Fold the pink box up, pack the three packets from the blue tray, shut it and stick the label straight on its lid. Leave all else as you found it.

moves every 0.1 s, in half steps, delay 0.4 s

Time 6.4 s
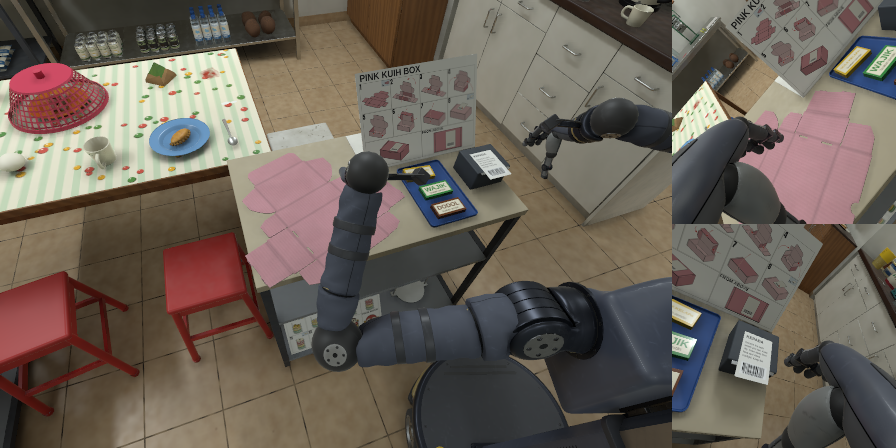C554 R638653417500600500498500600096t515488623i521606624m504606625r487607622l472604602e717624387 L526658383500600500502500400096t515512623i521394624m504394625r487393622l472396602e511664302

hold
B500500498
B500500492
B500500482
B500500473
R504500500 L504500503 B500500465
B500500458
B500500451
B500500444
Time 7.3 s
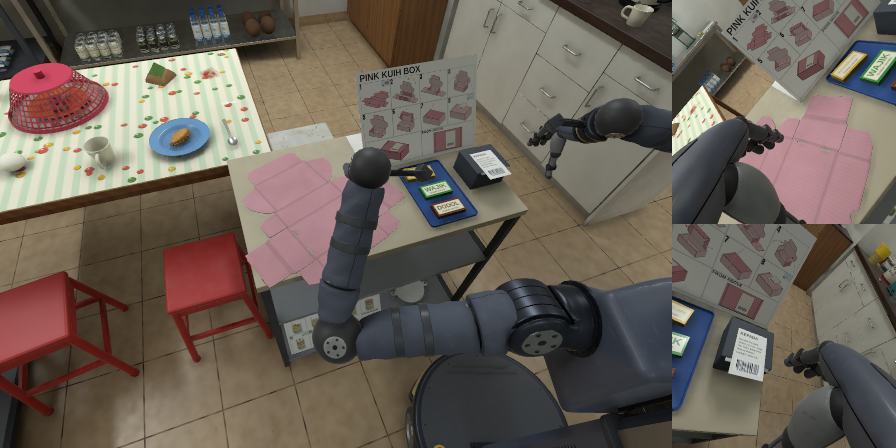C554 R644653417500600500503500600096t515488623i521606624m504606625r487607622l472604602e721624384 L530658388500600500497500400096t515512623i521394624m504394625r487393622l472396602e512664308

B500500438
R503500501 L503498501 B500500433
B500500429
R502500499 B500500425
B500500421
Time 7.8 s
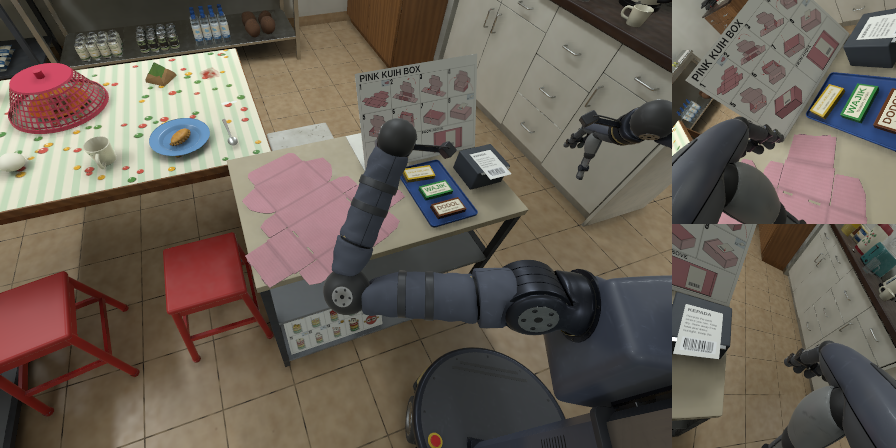C554 R665653416500600500520500598096t515488623i521606624m504606625r487607622l472604602e735624372 L549658407500600500480500402096t515512623i521394624m504394625r487393622l472396602e516663328

B500500419
B500500419
B500500419
B500500419
B500500420
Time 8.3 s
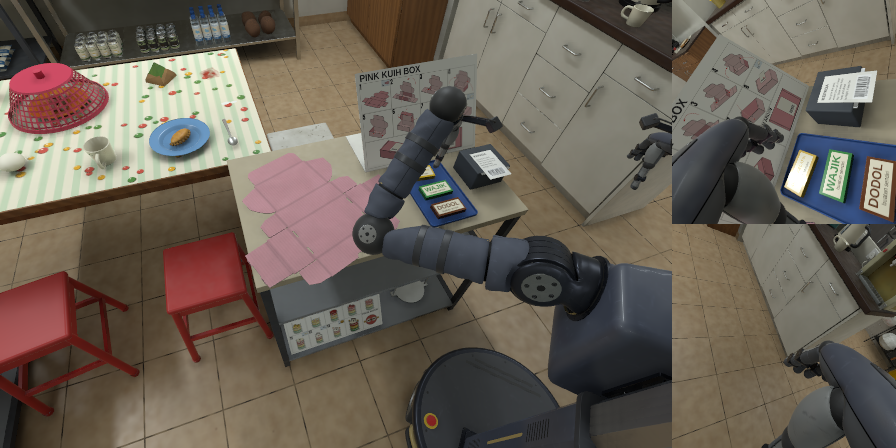C554 R704653404500600500550500587096t515488623i521606624m504606625r487607622l472604602e757624338 L591658433500600500450500413096t515512623i521394624m504394625r487393622l472396602e537663370

B500500423
B500500427
B500500432
B500500437
B500500443
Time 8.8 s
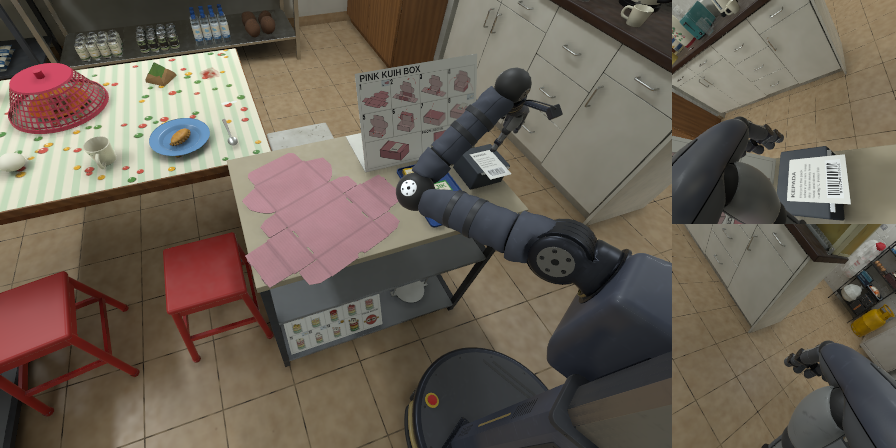C554 R736653382500600500573500568096t515488623i521606624m504606625r487607622l472604602e767624303 L636658443500600500427500432096t515512623i521394624m504394625r487393622l472396602e566663400

B500500449
B500500456
R498500501 L497500499 B500500464
B500500472
B500500481
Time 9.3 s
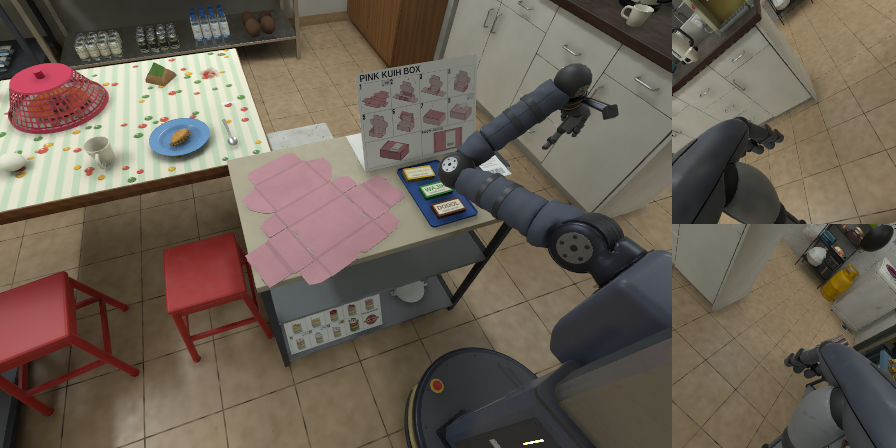C554 R754653361500600500586500551096t515488623i521606624m504606625r487607622l472604602e767624280 L669658442500600500414500449096t515512623i521394624m504394625r487393622l472396602e589663414

L498500501 B500500489
R499498503 L496500502 B499500497
B494500501
B486500503
B477500505
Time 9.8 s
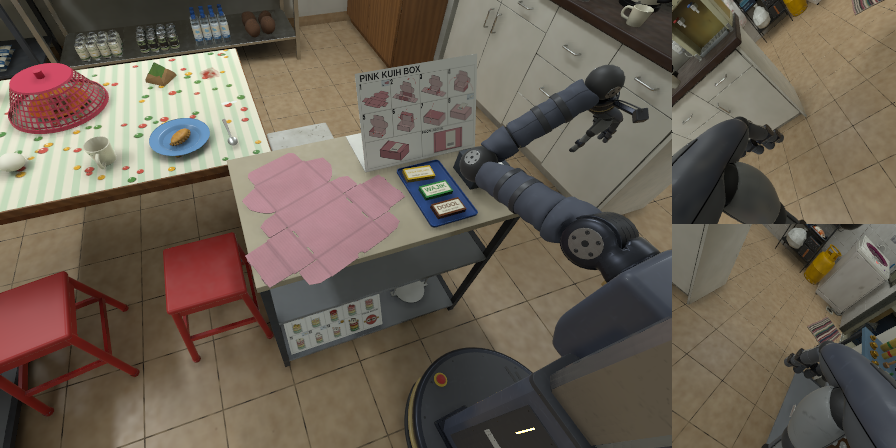C554 R761653349500600500591500540096t515488623i521606624m504606625r487607622l472604602e765624264 L686658439500600500409500460096t515512623i521394624m504394625r487393622l472396602e606663421

B470500507
B463499508
R497500499 B456499509
B449499509
B444499509
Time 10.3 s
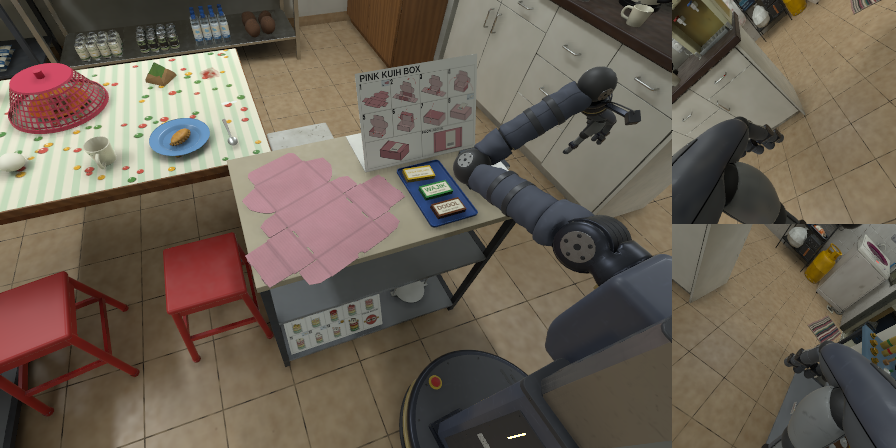C554 R754653347500600500591500541096t515488623i521606624m504606625r487607622l472604602e760624263 L678658437500600500409500459096t515512623i521394624m504394625r487393622l472396602e600664418

B439499511
B436499511
B433499512
B431499513
B429499513
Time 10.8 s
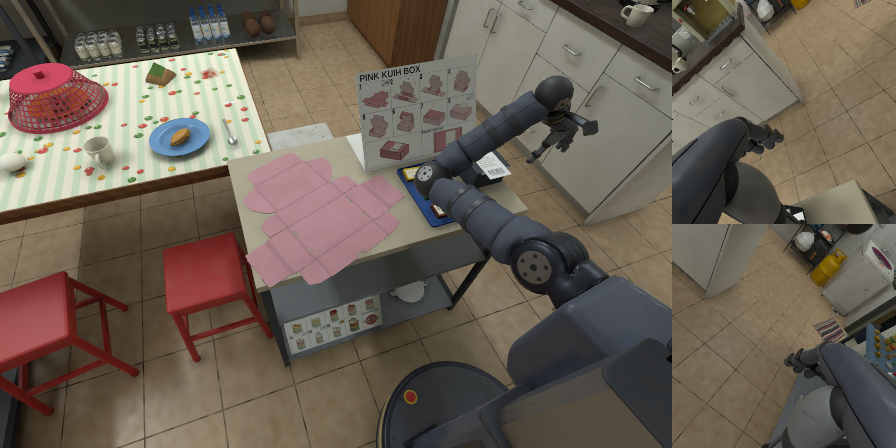C554 R724653339500600500589500545096t515488623i521606624m504606625r487607622l472604602e732624255 L644658425500600500411500455096t515512623i521394624m504394625r487393622l472396602e565664402

B430499513
B431499513
B433499513
B436499512
B440499511
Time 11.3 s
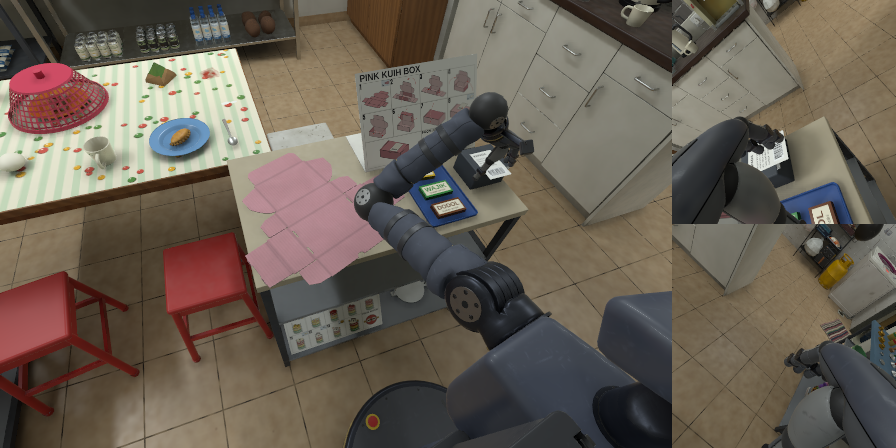C554 R690653328500600500587500549096t515488623i521606624m504606625r487607622l472604602e706624245 L607658410500600500413500451096t515512623i521394624m504394625r487393622l472396602e533664386

B444500510
B449500508
B456500509
B463500509
B470500507
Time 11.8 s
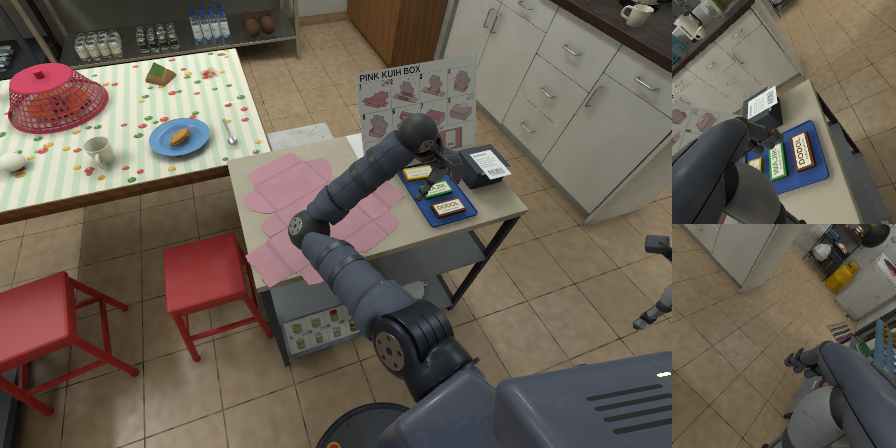C554 R656652315500600500585500553096t515488623i521606624m504606625r487607622l472604602e675624233 L569658393500600500415500447096t515512623i521394624m504394625r487393622l472396602e496664365

B478500505
B486500503
hold
B500500504
B503500511
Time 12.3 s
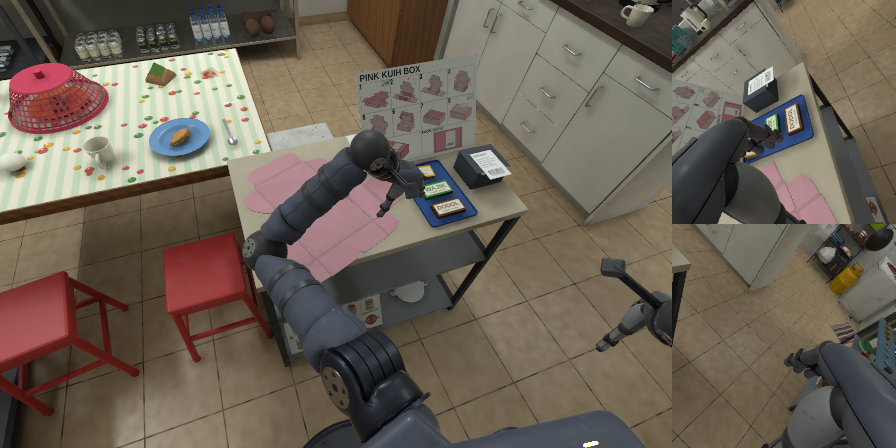C554 R635652305500600500583500556096t515488623i521606624m504606625r487607622l472604602e654624223 L546658381500600500417500444096t515512623i521394624m504394625r487393622l472396602e471664349

B504500519
B506500527
L497500499 B508500534
R499500503 L498500501 B509500541
B510500547
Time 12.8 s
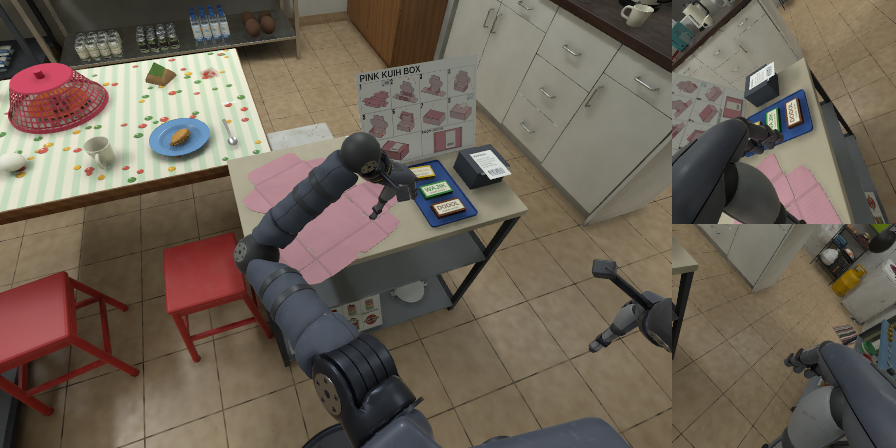C554 R633653308500600500581500558096t515488623i521606624m504606625r487607622l472604602e654624226 L542658381500600500419500442096t515512623i521394624m504394625r487393622l472396602e467664347

B512501554
B514501560
B514501564
L500500500 B515501568
B516501573
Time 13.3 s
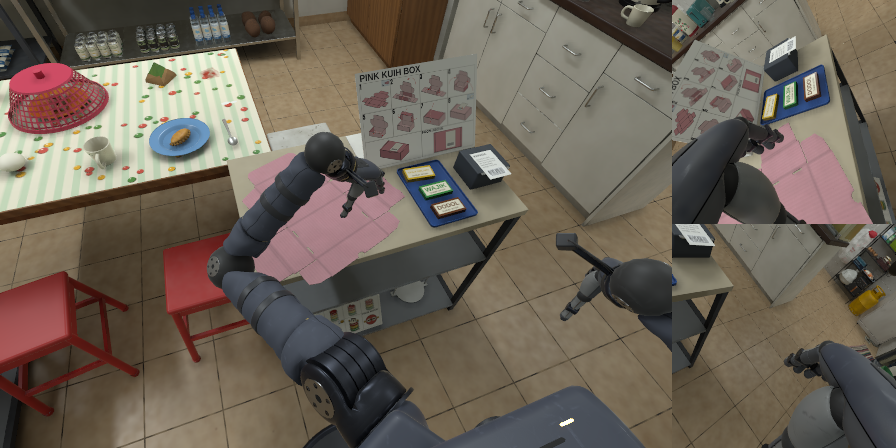C554 R624653324500600500573500569096t515488623i521606624m504606625r487607622l472604602e656624243 L523658383500600500427500431096t515512623i521394624m504394625r487393622l472396602e456664340

L497500499 B517501577
R498500501 B518501579
B519501581
B519501583
B518502584
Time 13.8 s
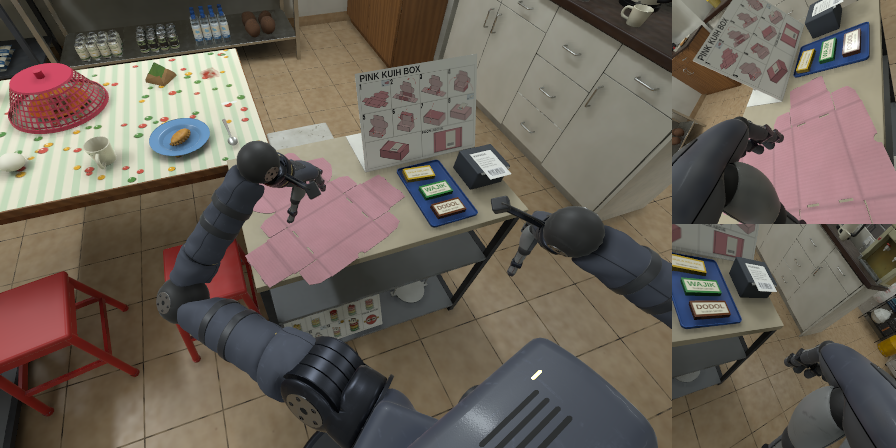C554 R602653350500600500552500585096t515488623i521606624m504606625r487607622l472604602e654623278 L490658381500600500448500415096t515512623i521394624m504394625r487393622l472396602e436664323

B518502584
B518502582
B518502579
B518502576
B517501573
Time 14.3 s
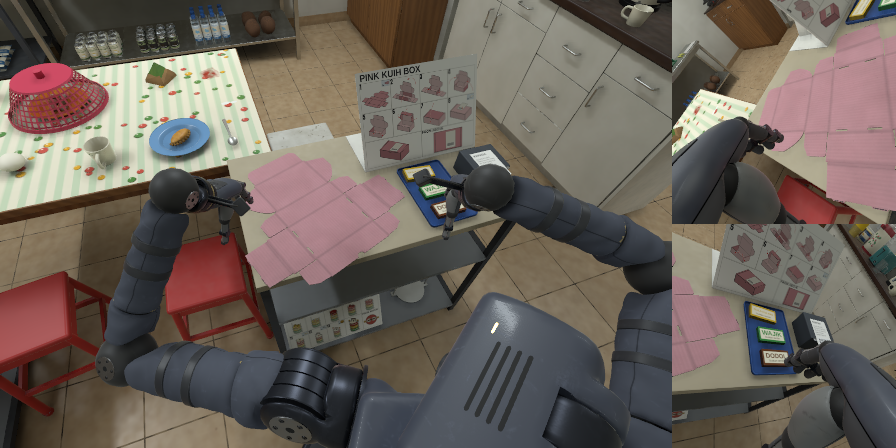C554 R568653372500600500524500597096t515488623i521606624m504606625r487607622l472604602e640623319 L452658366500600500476500403096t515512623i521394624m504394625r487393622l472396602e419664295

B516501569
B514501566
B513501561
B512501554
L503498501 B511501548
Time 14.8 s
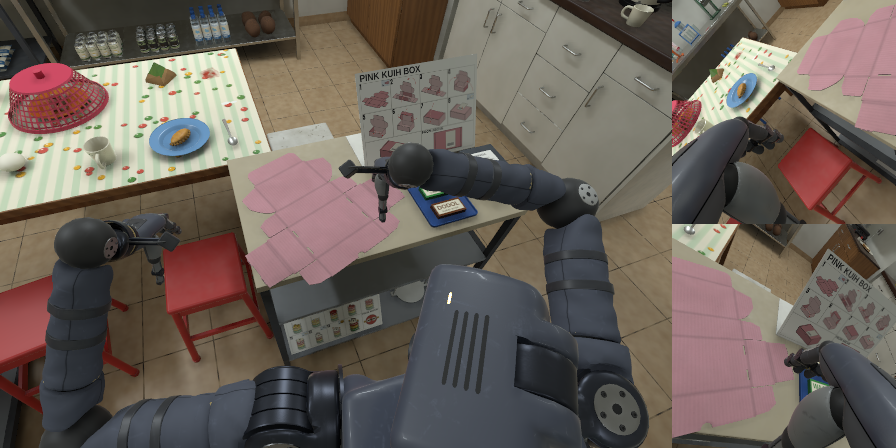C554 R529653382500600500492500600096t515488623i521606624m504606625r487607622l472604602e610623358 L419658340500600500508500400096t515512623i521394624m504394625r487393622l472396602e411664259

R503500501 B510501542
B508501535
B506501527
B504501520
L503500501 B503501512
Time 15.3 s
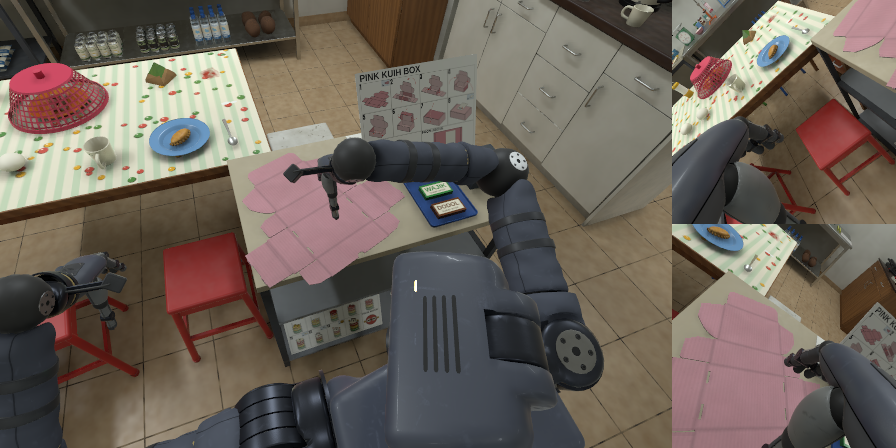C554 R502653382500600500472500596096t515488623i521606624m504606625r487607622l472604602e587623375 L404658319500600500528500404096t515512623i521394624m504394625r487393622l472396602e412664237

R504500500 L502500504
hold
R503500501
hold
hold
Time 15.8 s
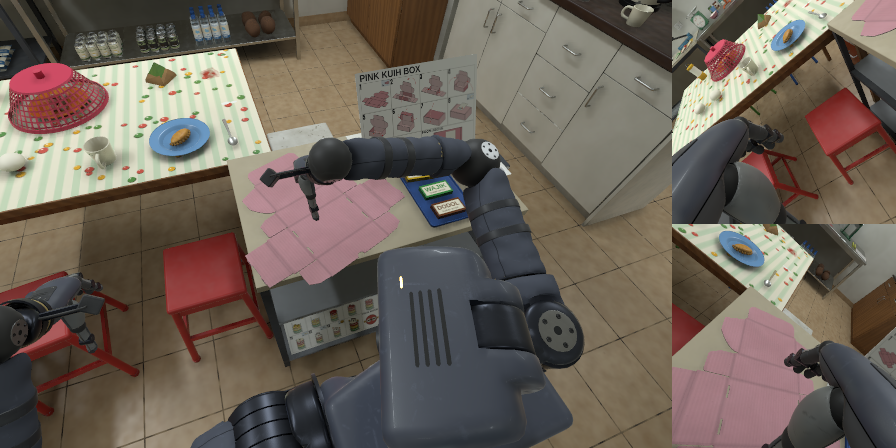C554 R494653381500600500466500594096t515488623i521606624m504606625r487607622l472604602e579623379 L400658312500600500535500406096t515512623i521394624m504394625r487393622l472396602e413664231

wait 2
B500500500
R500490500e500490500 L500490500e500490500
R500474500e500474500 L500474500e500474500
R502462499e500462500 L502462499e500464500
R502464499e500464500 L502464499e500466500
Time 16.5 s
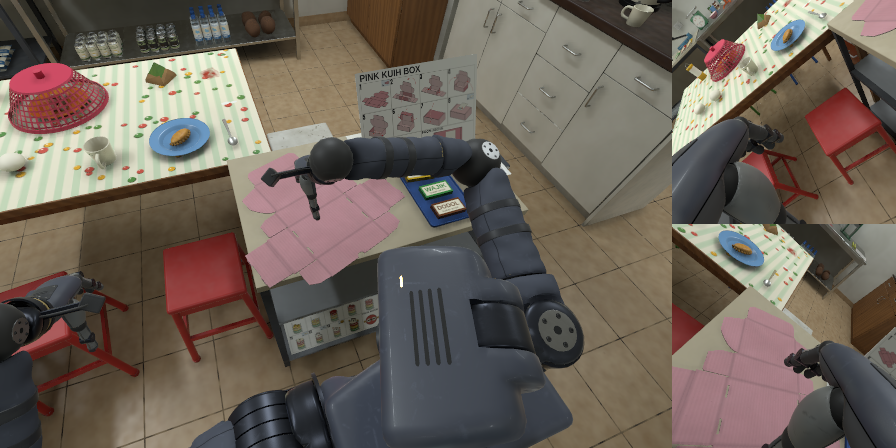C554 R495653381500600500466500594096t515488623i521606624m504606625r487607622l472604602e579624379 L400658312500600500534500406096t515512623i521394624m504394625r487393622l472396602e413664231

R500478500e500478500 L500478500e500478500
hold
hold
hold
R502498499
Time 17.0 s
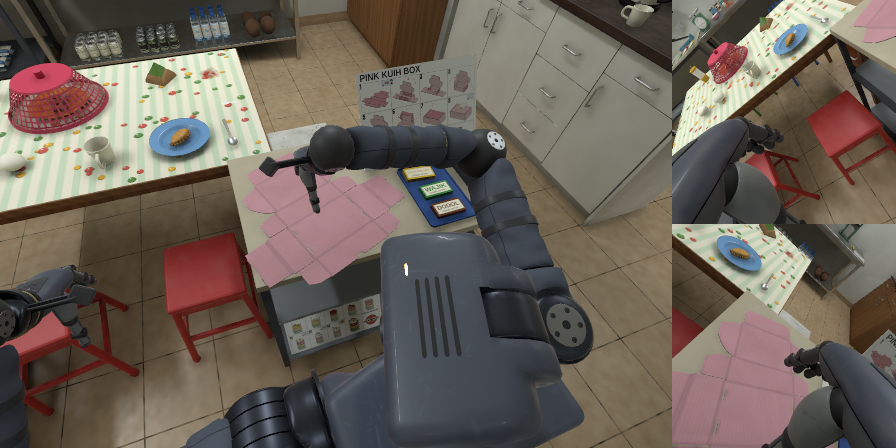C554 R495645381500600500466500594096t515488623i521606624m504606625r487607622l472604602e579616379 L400651312500600500534500406096t515512623i521394624m504394625r487393622l472396602e413656231

L502498499
hold
R496502497496500502500
R492506493492500506500
R488512488487502510500e502508504
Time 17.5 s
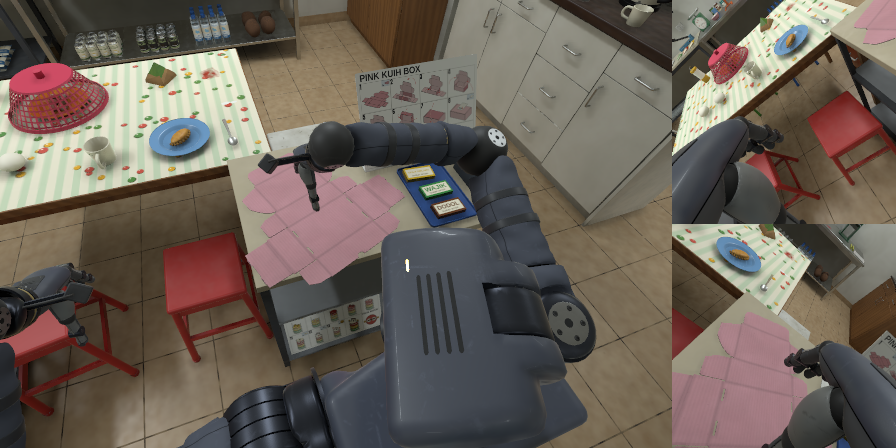C554 R495645381500600500466500594096t515488623i521606624m504606625r487607622l472604602e579616379 L400651312500600500534500406096t515512623i521394624m504394625r487393622l472396602e413656231

R482516484482502513500e502510504
R474520477475504518500e502514504
R468522471468506522500e503524505
R466520465461506525500e503530507
R462518461456510528500e503534507
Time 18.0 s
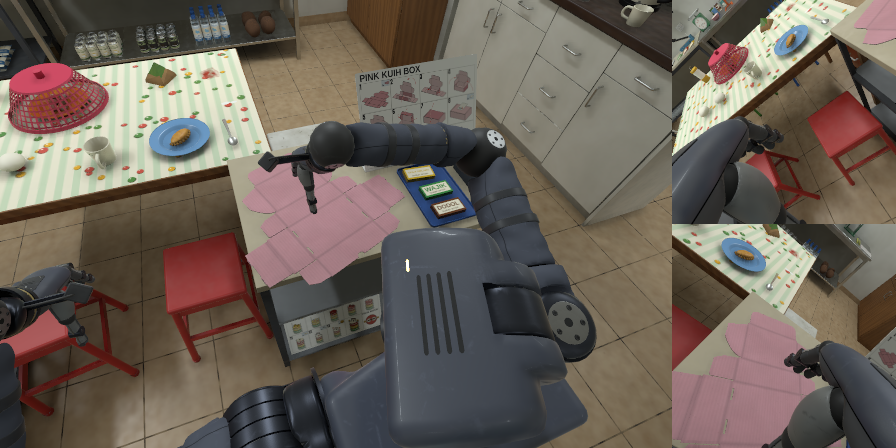C554 R493646379496600494466504594096t515488623i521606624m504606625r487607622l472604602e579617380 L400650312500600500534500406096t515512623i521394624m504394625r487393622l472396602e413656231

R459514455447514529500e505534506
R455506451439516531500e505540506
R453496451432520534500e510544506
R455488455425526533500e512548506
R456476463417530530500e506554504
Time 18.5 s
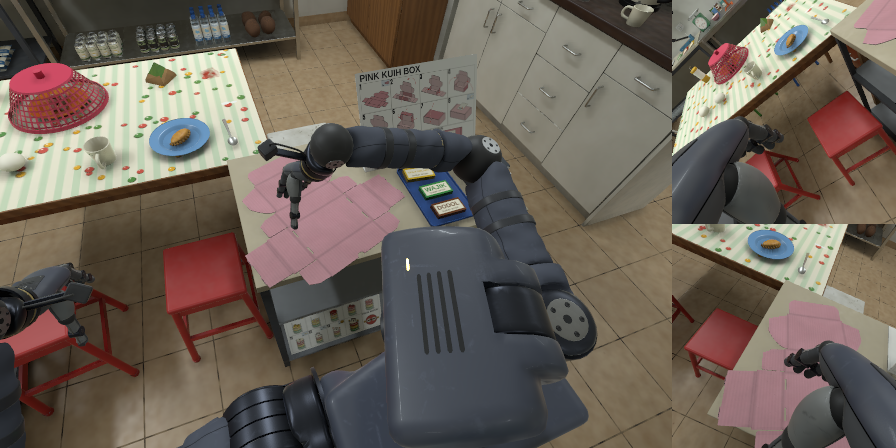C554 R482652368472587460469531590096t515488623i521606624m504606625r487607622l472604602e580626381 L400650312500600500534500406096t515512623i521394624m504394625r487393622l472396602e413656231

R457464474408532530500e510556502
R458456491400536527500e513556500
R464448513392538524500e513556499
R471446536387540522500e514560496
R477452559381540521500e516566492
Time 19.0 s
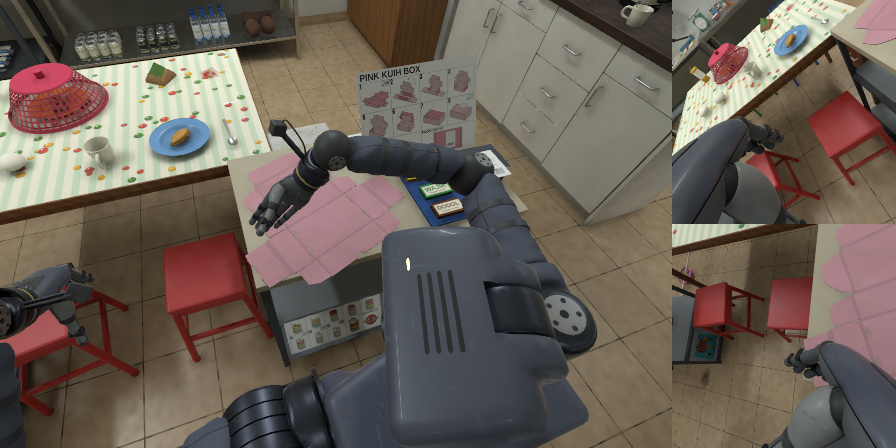C554 R469648356442539429471572563096t515488623i521606624m504606625r487607622l472604602e581636382 L400650312500600500534500406096t515512623i521394624m504394625r487393622l472396602e413656231

R485464580376540519500e513564490
R491480599373540516500e512560488
R497496612371538517500e509554487
R504514615373536518500
R506532612375534517500
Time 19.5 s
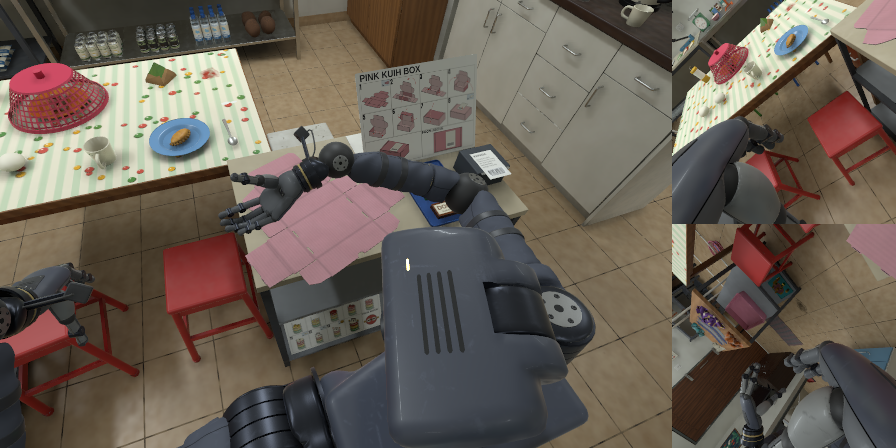C554 R458630365418452469458587475096t515488623i521606624m504606625r487607622l472604602e585655381 L400650312500600500534500406096t515512623i521394624m504394625r487393622l472396602e413656231

R508542602379532520500
R508550587384530521500e489524490
R505554573391530523500e484508494
R505552557397530524500e479496499
R506550546403532524500e477488502
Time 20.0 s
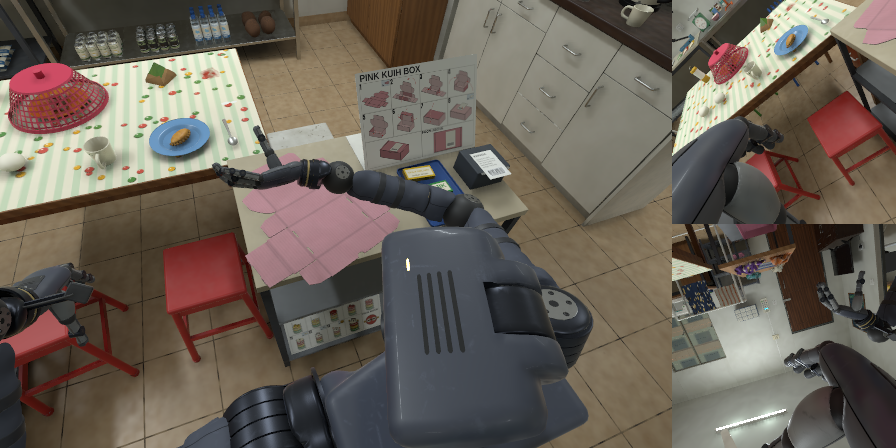C554 R459633399431459560431510428096t515488623i521606624m504606625r487607622l472604602e585666378 L400650312500600500534500406096t515512623i521394624m504394625r487393622l472396602e413656231

R507550534409534523500e473480504
R511548524414538523500e474470506
R519550517420540522500e474468506
R527550511425544520500e478468506
R536550510431548517500e481462507
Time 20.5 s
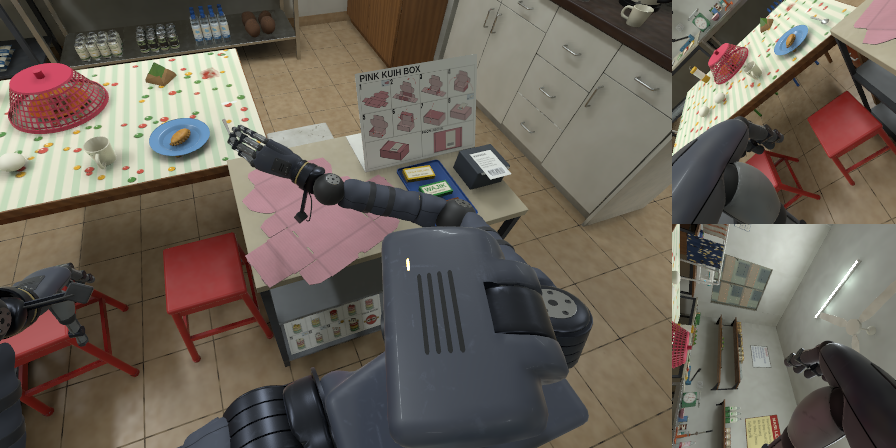C554 R462650418456526586423440479096t515488623i521606624m504606625r487607622l472604602e580665377 L400651312500600500534500406096t515512623i521394624m504394625r487393622l472396602e413656231

R545548507436552515500e486462507
R558546506441554510500e494462507
R569542505445554506500e499464507
R574532507450550502500e506462508
R573524505457544498500e515464508
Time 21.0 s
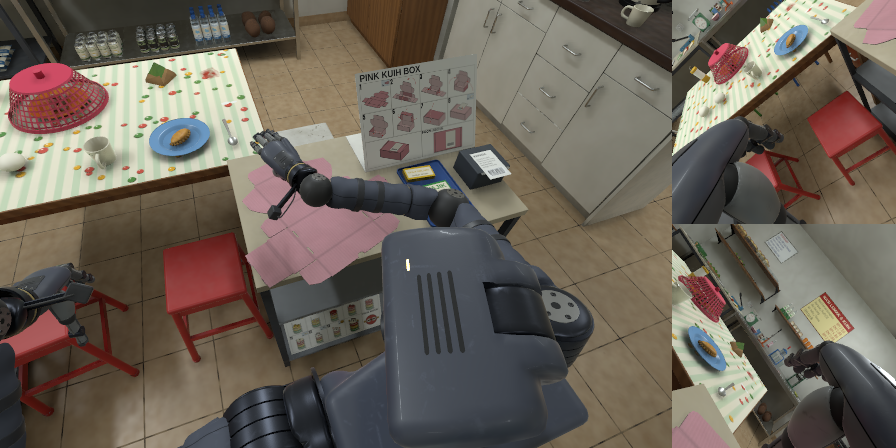C554 R470666421477576561444438555096t515488623i521606624m504606625r487607622l472604602e575656379 L400650312500600500534500406096t515512623i521394624m504394625r487393622l472396602e413656231

R569516505463536497500e519466509
R564510505467530496500e521468508
R560504505470524497500e523472507
R555500503474520497500e527478505
R547496502477516498500e524480504
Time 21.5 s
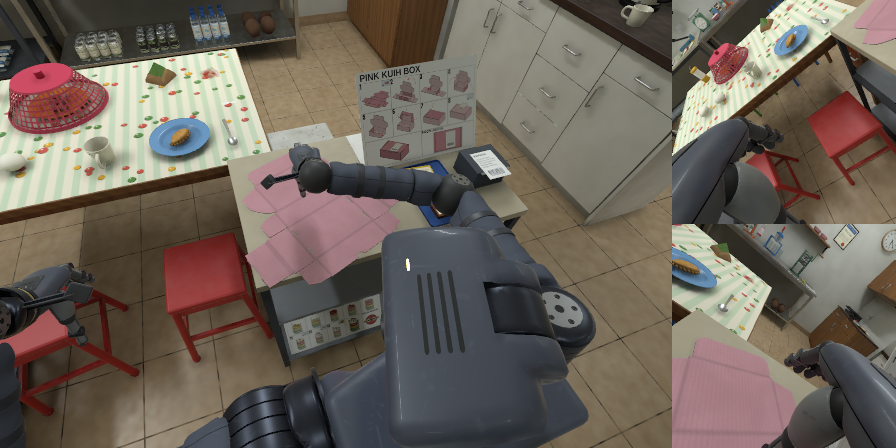C554 R487676421494595530478470593096t515488623i521606624m504606625r487607622l472604602e576649381 L400650312500600500534500406096t515512623i521394624m504394625r487393622l472396602e413656231

R540494501479514499500e521480503
R532494498482510500500e519486502
R528496498485508501500e514492502
R522496499489506501500e510492502
R513496500493504499500e507488501
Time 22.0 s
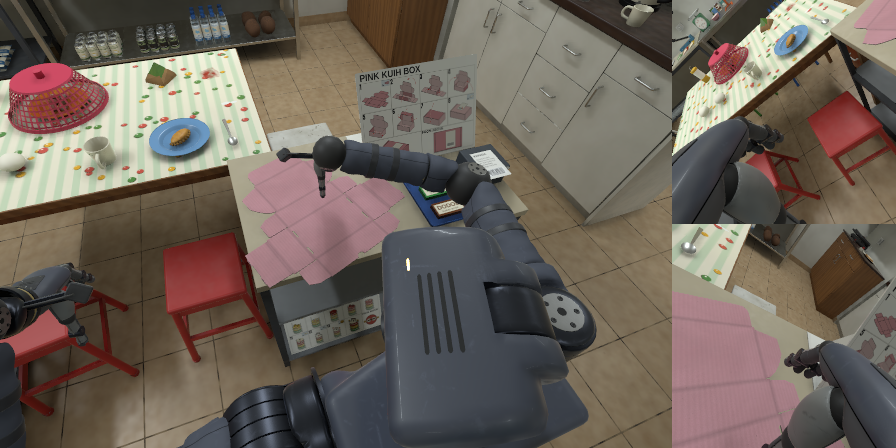C554 R504677421500600502501498600096t515488623i521606624m504606625r487607622l472604602e584641383 L400650312500600500534500406096t515512623i521394624m504394625r487393622l472396602e413656231

R509496500496502500500
hold
hold
hold
hold
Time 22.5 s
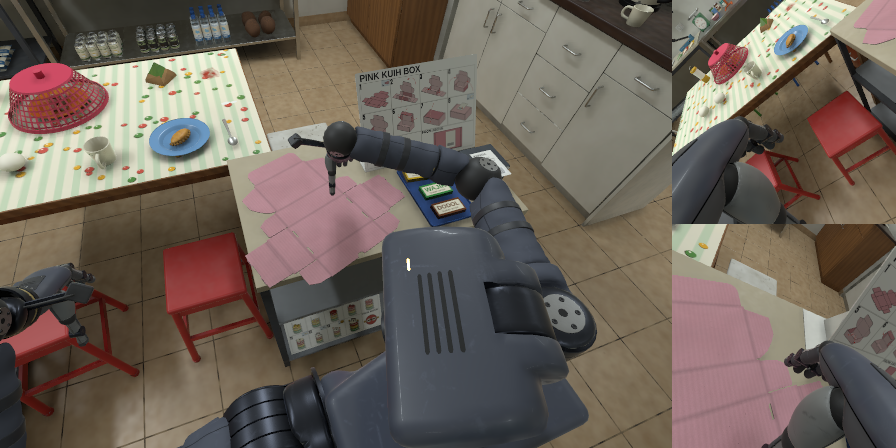C554 R510676420499600491508509599096t515488623i521606624m504606625r487607622l472604602e587638383 L400650312500600500534500406096t515512623i521394624m504394625r487393622l472396602e413656231

Lt511493502i500495498m500498500
Lt543468499i502485493m500490498r500495498l499499499
Lt559437483i504470481m500476494r498486495l496494496
Lt545415463i505471479m500462483r496472485l492487489
Lt502413452i504476478m500465480r496470480l491485487
Lt484443466m500483488r497479484l492487487
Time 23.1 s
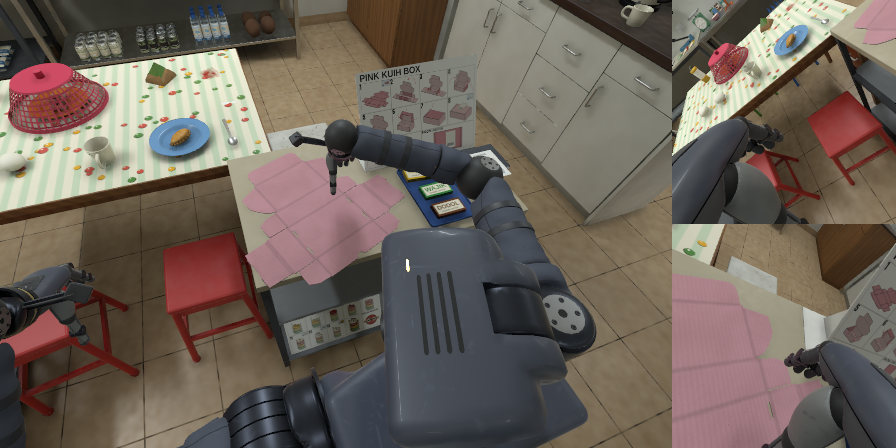C554 R510676420499600490508510599096t515488623i521606624m504606625r487607622l472604602e587638383 L400650312500600500534500406096t530504625i521389622m504391625r487392621l472396602e413656231

Lt480472483i501494493m500491491r498489490l495492492
Lt489492496r499495495
Lt494496499i500500499l499497496
Rt511507502i500505498m500502500 Lt496498500r500499499l499498497
Rt543533499i502515493m500510498r499506498l499501499 Li500500499l499498497
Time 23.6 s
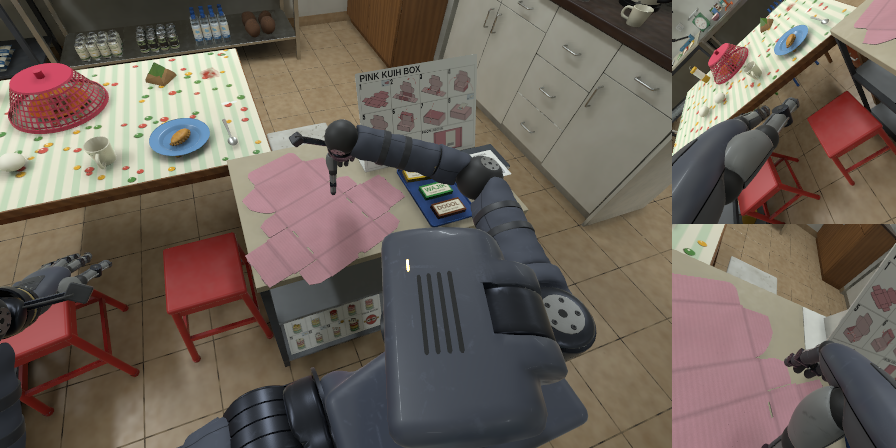C554 R510676420499600490508510599096t515488623i521606624m504606625r487607622l472604602e587638383 L400650312500600500534500406030t562400576i526358600m504350606r483357600l462381590e413656231

Rt559563483i504530481m500524494r498514495l496506496 Li501496495
Rt545585463i505529479m500538483r497528485l492513489
Rt502586452i504524478m500535480r496530480l491515487 Lt501500500
Rt484557466i502511488m501517488l492513487 Li500497496
Rt481528482m501509491r498511489l495508492 Lt499500500
